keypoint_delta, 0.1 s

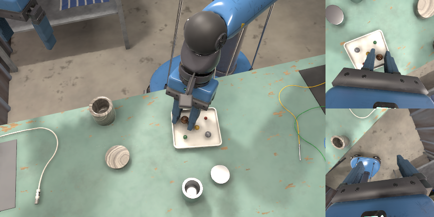R -303 431 426, 0 100 -1, -97 0 26, 94. L 33 573 295, -14 95 -29, -89 1 46, 28. Camera 596, -3 87 49, 100 3 0

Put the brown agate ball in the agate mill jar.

R500500500 L500500500524500487475500512
